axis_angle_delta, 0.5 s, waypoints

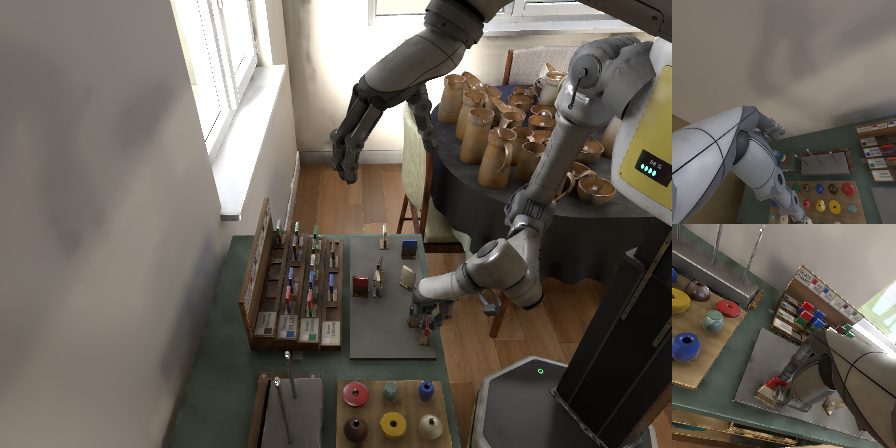R 475 -168 69, 4 -3 -100, 78 -62 4, 0, tips 17 40 134, 17 59 135, 7 47 76, -11 43 68. L 648 -88 599, 0 0 -100, -100 0 0, 104, tips 9 10 133, 25 -112 135, 6 -113 135, -11 -113 131. Base. Camera 898 336 888, -30 -71 -64, -91 41 -3

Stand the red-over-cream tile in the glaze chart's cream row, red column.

right position: 0.0 -0.1 2.5; thumb: 0.1 1.2 -0.4; index: 0.2 -1.3 -0.5; middle: 0.0 0.0 -0.6; ring: 0.0 0.1 -0.6
left position: 0.0 0.0 0.0; rotation: 0.64 0.77 -0.02 0.1
base: 0.0 0.0 0.0
